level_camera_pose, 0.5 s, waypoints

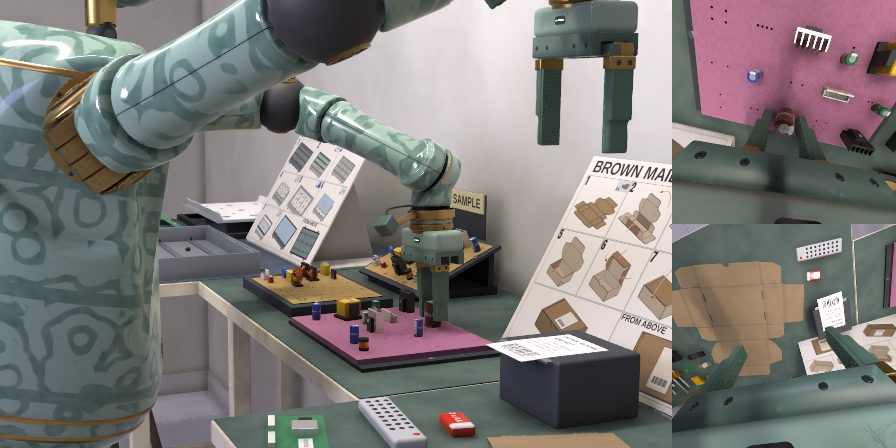R 229 51 938, 0 100 0, -28 0 96, 110. L 144 336 1444, 3 100 -6, -37 7 93, 34. Base. Camera 374, 0 14 99, 100 0 0
R557513485500600500472500596110 L536584611503600494463507593034 B500500500

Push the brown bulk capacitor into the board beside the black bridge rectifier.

L536584611503600494463507593000
